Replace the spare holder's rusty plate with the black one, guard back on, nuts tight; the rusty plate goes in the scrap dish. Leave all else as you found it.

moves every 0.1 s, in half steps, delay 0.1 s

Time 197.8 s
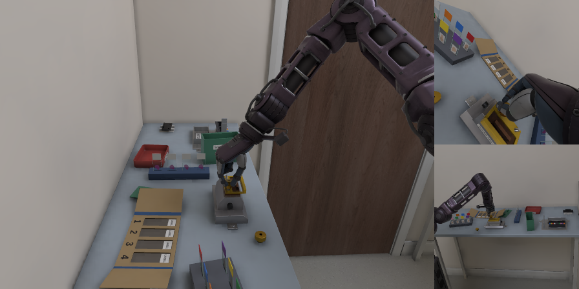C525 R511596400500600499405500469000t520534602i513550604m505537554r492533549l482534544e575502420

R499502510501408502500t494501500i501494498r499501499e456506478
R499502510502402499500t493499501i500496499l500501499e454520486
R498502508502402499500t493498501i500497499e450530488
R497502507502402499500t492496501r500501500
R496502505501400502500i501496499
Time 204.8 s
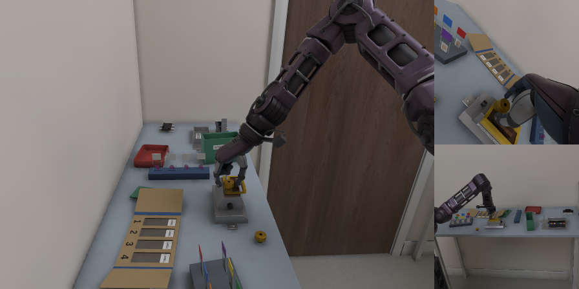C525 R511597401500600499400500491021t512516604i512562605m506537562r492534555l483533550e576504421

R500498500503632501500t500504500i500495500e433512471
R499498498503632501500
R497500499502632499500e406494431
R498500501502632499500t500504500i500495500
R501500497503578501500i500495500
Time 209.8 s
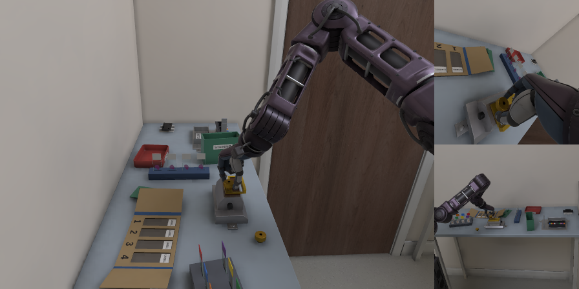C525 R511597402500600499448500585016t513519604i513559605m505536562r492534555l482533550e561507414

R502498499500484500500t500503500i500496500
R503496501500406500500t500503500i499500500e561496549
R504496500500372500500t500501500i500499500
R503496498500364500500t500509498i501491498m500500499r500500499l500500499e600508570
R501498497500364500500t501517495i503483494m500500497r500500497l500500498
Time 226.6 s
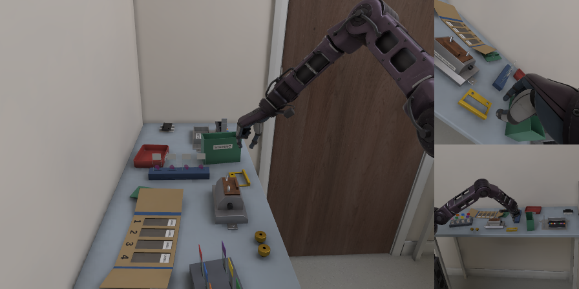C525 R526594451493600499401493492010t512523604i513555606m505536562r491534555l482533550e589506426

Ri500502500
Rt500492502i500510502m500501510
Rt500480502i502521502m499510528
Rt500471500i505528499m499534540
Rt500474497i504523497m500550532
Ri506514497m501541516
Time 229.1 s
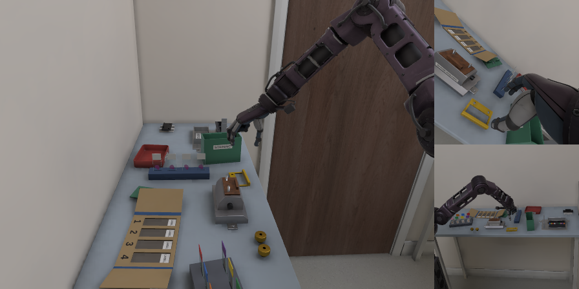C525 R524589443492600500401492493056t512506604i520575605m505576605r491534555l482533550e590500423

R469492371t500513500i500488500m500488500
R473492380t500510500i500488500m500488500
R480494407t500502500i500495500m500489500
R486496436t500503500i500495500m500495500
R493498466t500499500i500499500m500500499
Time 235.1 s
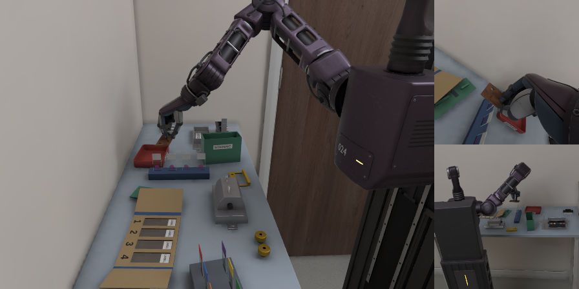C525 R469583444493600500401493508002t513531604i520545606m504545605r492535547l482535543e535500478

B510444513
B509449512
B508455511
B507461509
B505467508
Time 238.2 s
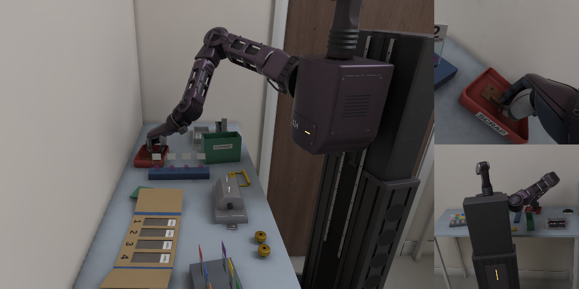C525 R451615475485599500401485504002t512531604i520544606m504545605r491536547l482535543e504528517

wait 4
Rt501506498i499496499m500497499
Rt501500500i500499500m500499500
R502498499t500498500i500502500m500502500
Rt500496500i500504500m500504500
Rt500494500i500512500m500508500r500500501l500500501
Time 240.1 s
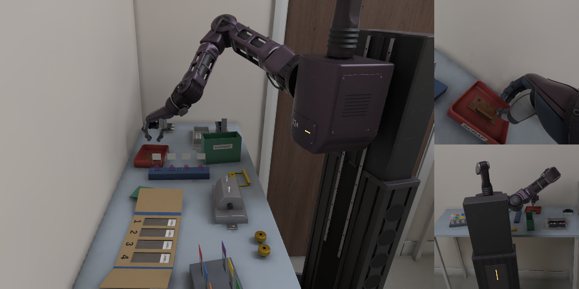C525 R451598475485599500401485504017t512525604i520554605m505554605r492535555l482534549e510518519

R499418533501502497500
R496442566501504494500
R494470600500506493500
R493490622500506493500l501499501e547478515
R492498632500508493500
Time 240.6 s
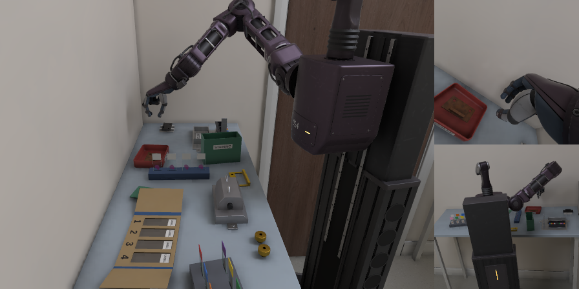C525 R451583490489599500401489506019t512524604i520555605m505555605r492534555l482534549e523505521

R492500632502508492500
R493502636501508490500
R491500637500508493500e429446393
R486492633501508494500e413478401
R488500621500506493500e432520455
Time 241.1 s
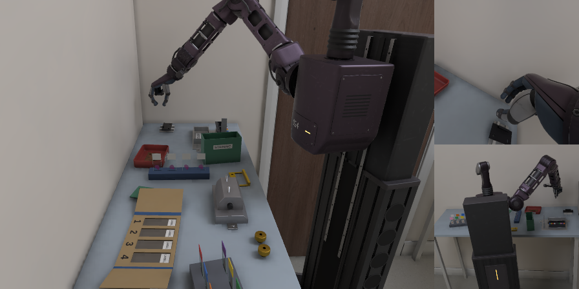C525 R449583524495600500401495513019t512524604i520555605m505555605r492534556l482533550e522495512

R494520605499506491500e461550513
R500544580499504494500e478558540
R502566548
R501572521
R500562504
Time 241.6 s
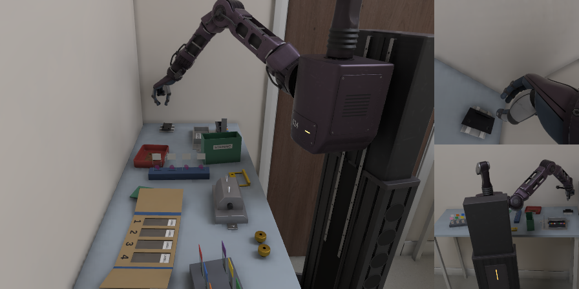C525 R448593545500600500401501515019t512524604i520555605m505555605r492534556l482533550e511504511

R501538497
R502516496
hold
hold
hold
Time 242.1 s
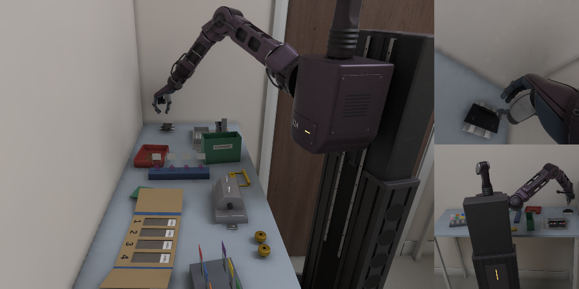C525 R447599545500600500401500516019t512524604i520555605m505555605r492534556l482533550e511510516

R500516500
R500532500500502500500
R501544502
R501542502
R501538502
R502530499501500502500t500504500i500496500m500495500
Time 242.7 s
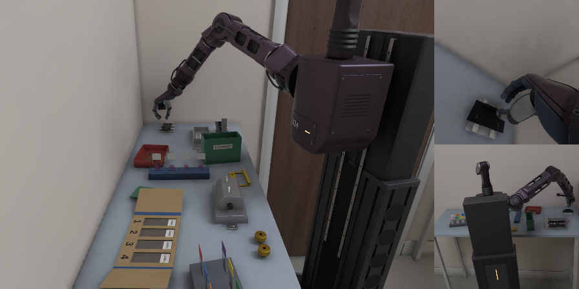C525 R447607545500600500401500517019t512524604i520555605m505555605r492534556l482533550e511516519

R501526497
R501522497t500504500i500496500m500495500
R502512499t500504500i500496500m500495500
R502504499t500504500i500496500m500495500
Rt500504500i500496500m500495500
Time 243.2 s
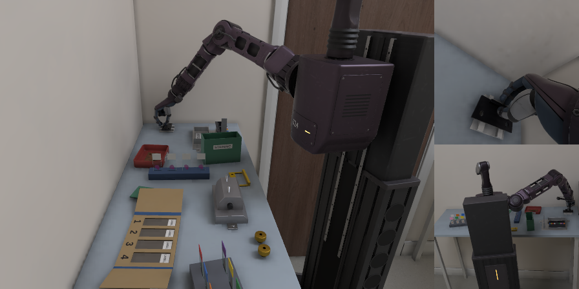C525 R447613546500600500401500517010t512528604i520551605m505550605r492534556l482533550e512522522

Rt500499500i500496500m500495500
Ri500496500m500499499
Ri500495500
Rt501503499i500499500m499497499
Rt501508498i499499499m499495499r500500499l500500499
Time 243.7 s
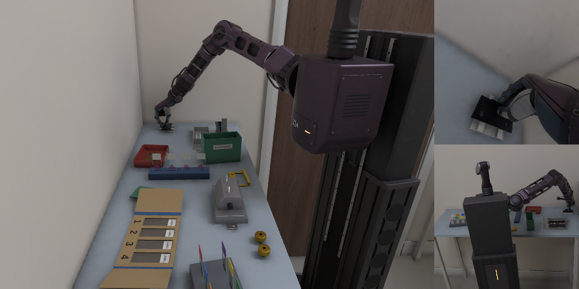C525 R447613546500600500401500517005t512528605i520545605m506546605r492534556l482533550e512522522

Rt501513496i499497498m499492497r500500497l500500498
Rt501514496i499496498m500492496
Rl501500498
Rr500500498l501500498
R501496497t501512496r500500498
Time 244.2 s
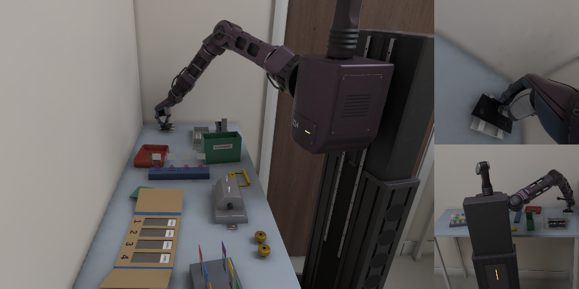C525 R447613546500600500401500517002t512530604i520544605m506545606r492534553l482533548e512522522

R501480497r500500498l500500498
R501456497
R502426496r500500498l500500498
R502402496
R505390492
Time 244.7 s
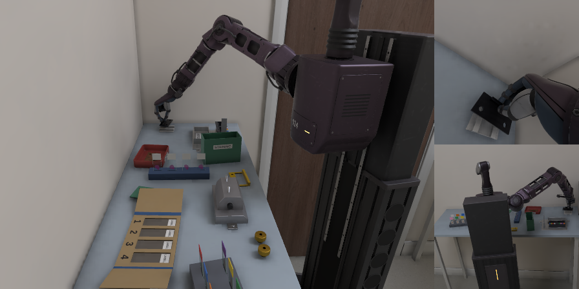C525 R447606546500600500401500516002t513530604i520544605m506545605r492534550l482533545e512516519

R509394488500494500500r500501498l500501499
R522418467501464497500
R537444449501430497500
R552472428500400496500
R561488413500384496500
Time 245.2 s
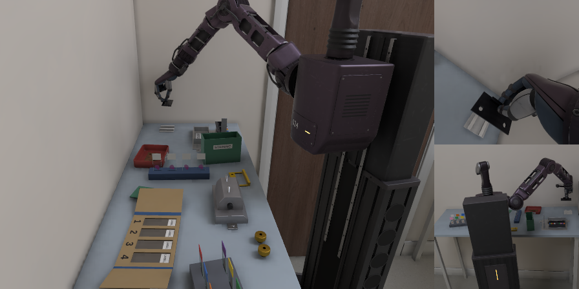C525 R451584540500600501400500494002t513530604i520544605m506545605r492534548l482534544e516500512

R565498403501378497500r499501499l500501499e516500511
R564500399501376497500
R567500400502376496500e500502500
R567500400502374496500e500502504
R568500401503374498500e501504506
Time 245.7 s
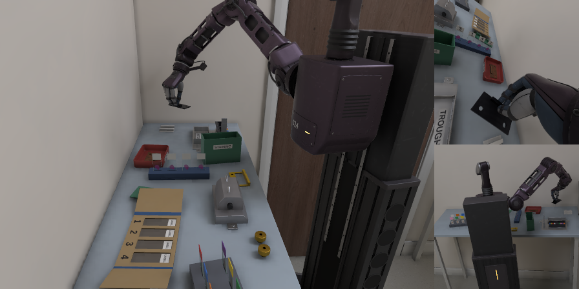C525 R466583518502600503450503413002t513530604i520544605m506545605r491535547l482535543e521498514

R567500402502376499500e498504504
R565500403502378499500e496506500
R561500408502384499500e489502493
R549500427503408501500
R534500448501434502500t499512496m499494498r500501500e488498488
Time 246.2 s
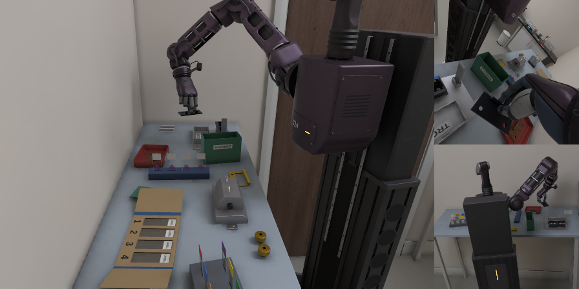C525 R482583495498600506548506413002t513530604i520544605m506545605r491535547l482535543e521498514

R518500472500466500500e494504499
R507500489
hold
hold
R502498496498500501500
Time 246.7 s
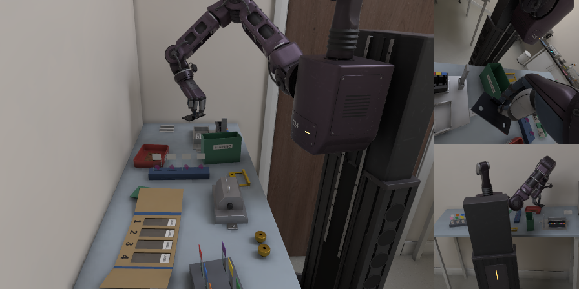C525 R486583489496600506572507431002t513530604i520544605m506545606r491536547l482535543e519497512

hold
hold
B499501503
B496503511
B491507524
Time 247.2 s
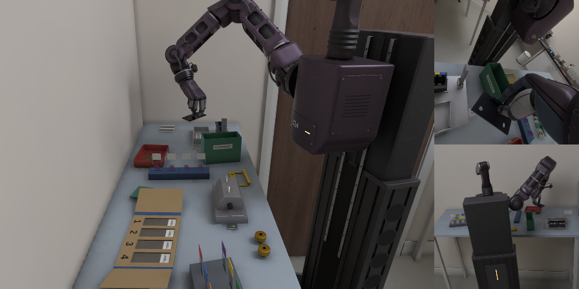C525 R486583488496600505572507431002t513530604i520544605m506545606r491536547l482535543e519498512

B486511538
B482514549
B478516560
B475518568
B472519574
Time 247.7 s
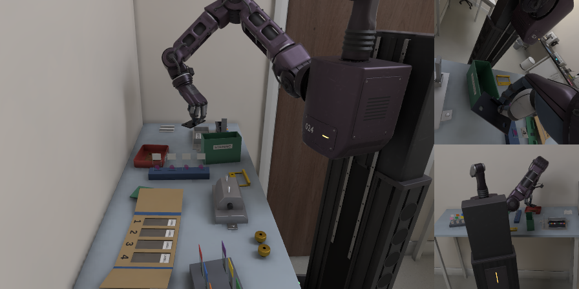C525 R488583470495600504581507442002t513530604i520544605m506545606r491536547l482535543e517497498

B470521578
B470521581
B470521580
B471520577
B473519572
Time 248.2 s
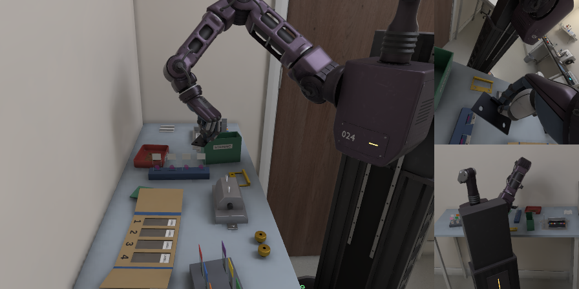C525 R498583435494600503594507467002t513530604i520544605m506545606r491536547l482535543e519498471

B476517566
B479515557
B483512546
B488510534
B493506521
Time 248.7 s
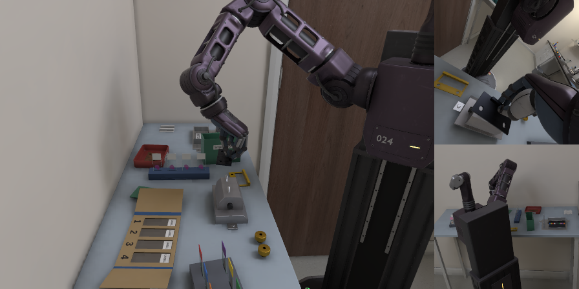C525 R514583411493600501599507488002t513530604i520544605m506545606r491536547l482535543e525498450

B497503509
hold
hold
hold
hold
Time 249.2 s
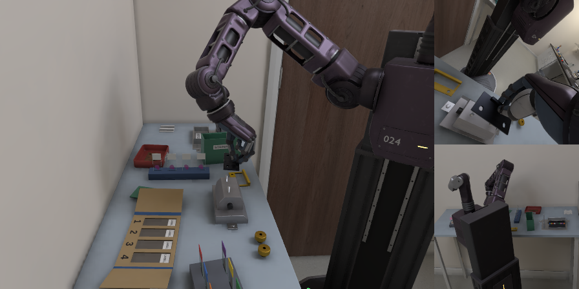C525 R516583408493600501599507492002t513530604i520544605m506545606r491536547l482535543e527498447

R504516500500492500500
R504536500501484497500
R503548501501480494500
R502546499501484497500
R503536501
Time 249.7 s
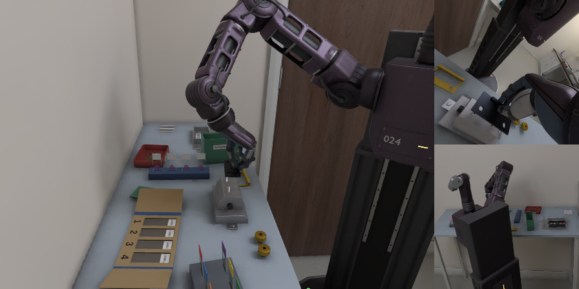C525 R517589408495600501600505501002t513530604i520544605m506545606r491536547l482535543e524501444

R504524500500496500500
R504514502
R503508501
R502506499
R502504496
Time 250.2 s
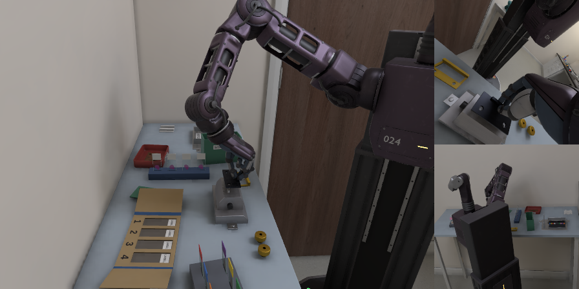C525 R517595408496600501600504505002t513530604i520544605m506545606r491536547l482535543e522505442

R503504498
R503504501
hold
hold
hold
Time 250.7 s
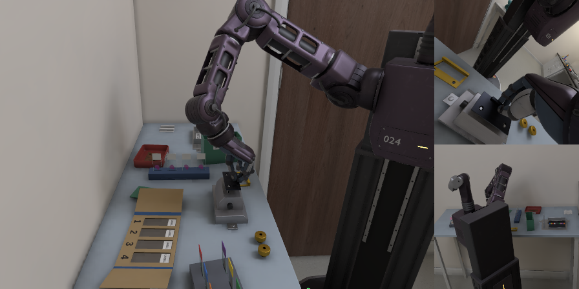C525 R517597408496600501600504505002t513530604i520544605m506545606r491536547l482535543e521506442

R502502499
R502508499
hold
hold
hold
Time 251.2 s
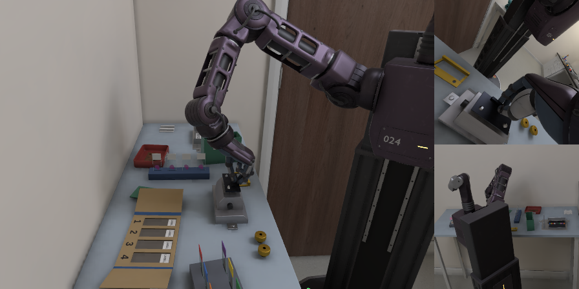C525 R517598408496600501600504505002t513530604i520544605m506545606r491536547l482535543e521506441

R503504501
R503508501498500501500
R503512501497502499500
R504510500
R503508498
R503502498498500501500
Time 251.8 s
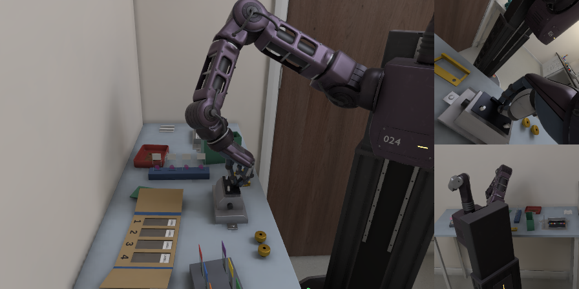C525 R517600408496600500600504504002t513530604i520544605m506545606r491536547l482535543e520508442

hold
hold
Rt499509497i499497498m499495497
Rt500503499i500499499m500498499
Rt500499500i500501500m500501500
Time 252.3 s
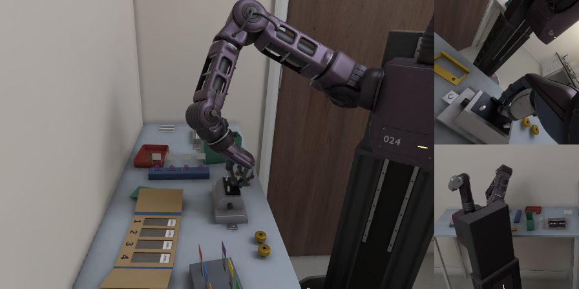C525 R517601407496600499600504504002t513530604i520544605m506545606r491536547l482535543e520508442

Rt500497500i500503500m500503500
Rt500495500i500505501m500506500
Rt500493500i500508501m500510500r500500501l500499503
Rt500496500m500508500r500498505
Rt500499500m499504500r500499504l501498505
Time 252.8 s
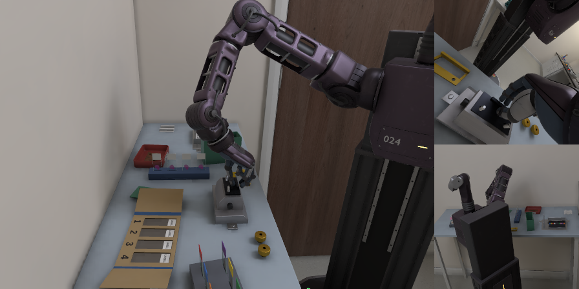C525 R517601407496600499600504504013t513525605i520549605m506550606r491536547l482535543e520508442

R503496501t500502500i500502500r500497504l500500503
R503480501r500498503l500500502
R500458500r500499503l500500501
R495432503l500500501
R486420508500506500500
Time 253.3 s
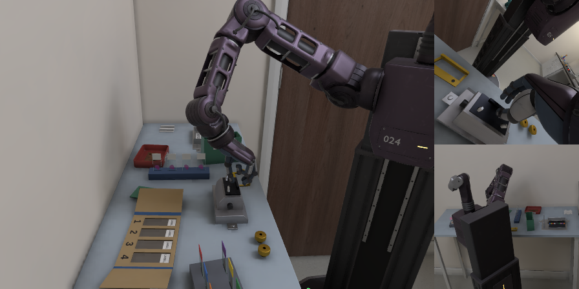C525 R517597408496600499600504504017t513524605i520554605m505554606r491533554l482534548e521506443

R471430518501542497500r500501501l500500501
R454454528500580496500
R436480537499608494500
R424492545499618494500e517506565
R421498547497622495500
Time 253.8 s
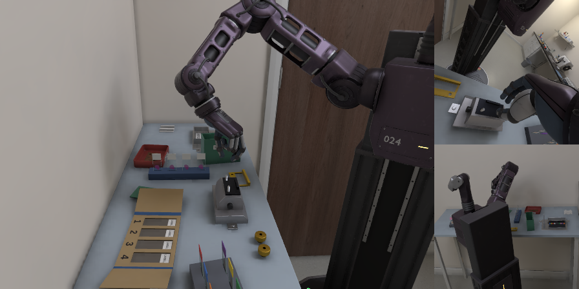C525 R508583413498600500592502460017t513525605i520554605m505554606r491534555l481534549e526502456

R420498545498622497500
R421500547496622498500
R419500548496622500500
R419500548496620500500
R424500545497616502500
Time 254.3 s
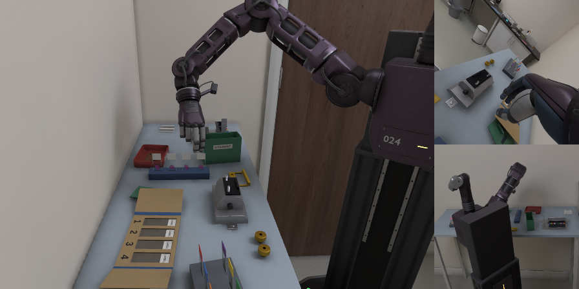C525 R488583424500600496512496401017t513525605i520554605m505554606r491534555l481534549e532501469

R436500537497598502500
R455498526498574504500
R475498513499540503500
hold
R500498500501502502500
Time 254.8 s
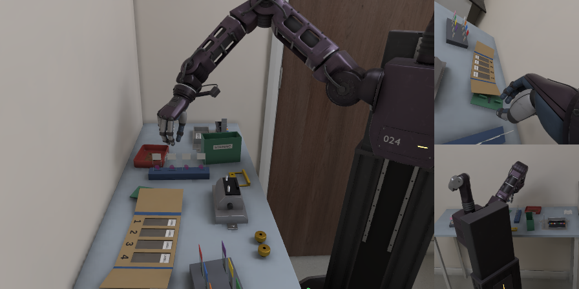C525 R474583433496600494442493419017t513525605i520554605m505554606r491534555l481534549e536499471

hold
hold
R502500496 B501502498
B505507491
B510515480
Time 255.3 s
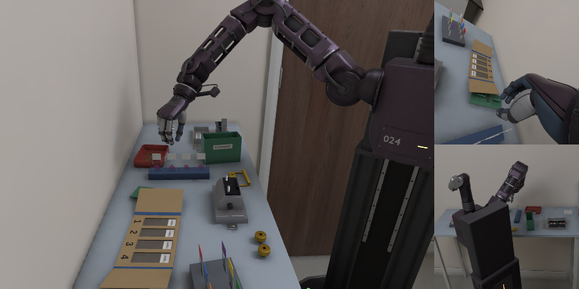C525 R474583433496600494441493419017t513525605i520554605m505554606r491534555l481534549e536498471

B516523468
B521531458
B526537449
B531543441
B535548433
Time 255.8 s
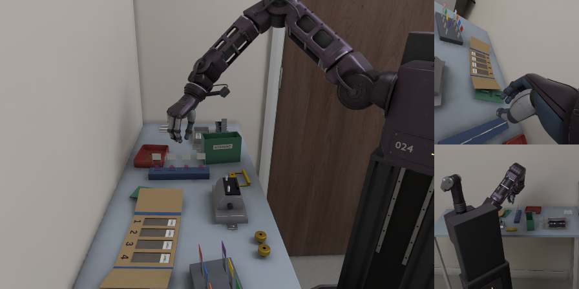C525 R481583438495600495432493427017t513525605i520554605m505554606r491534555l481534549e547498468

B538552427
B541555422
B543557419
B544558418
B543558419
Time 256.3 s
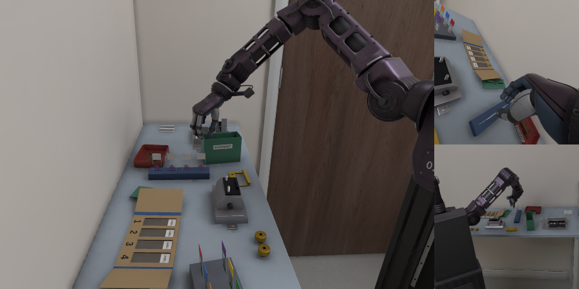C525 R497583444494600496415493447017t513525605i520554605m505554606r491534555l481534549e568498456

B542557420
B540555423
R500500500 B539552427
B535548434
B531543441
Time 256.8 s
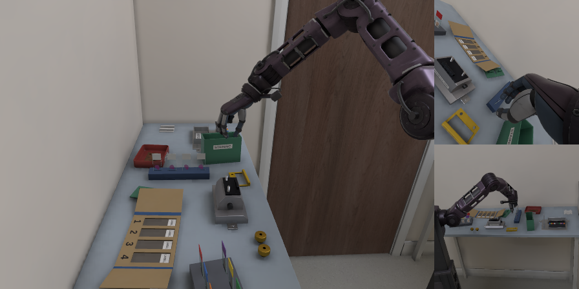C525 R515583446493600498404493473017t513525605i520554605m505554606r491534555l481534549e587499437

B526537449
B521530458
B516523468
B510515479
B505507490
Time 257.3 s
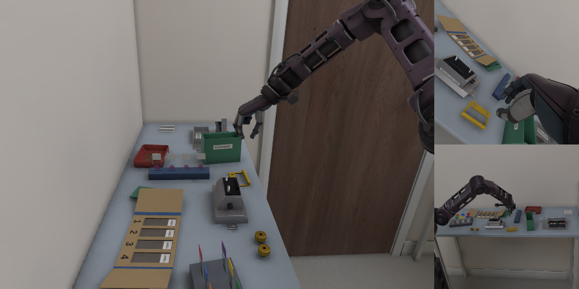C525 R526583444493600500401493490017t513525605i520554605m505554606r491534555l481534549e596499423

hold
hold
hold
hold
R500518496500498500500
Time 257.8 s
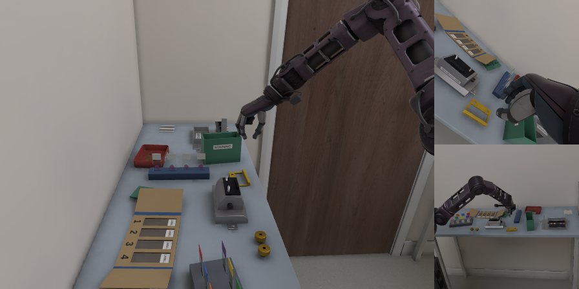C525 R527583445493600500401493492017t513525605i520554605m505554606r491534555l481534549e596499422

R497542499
R497564502500496500500
R498572504500496500500
R498576501500494500500
R497576499500494500500
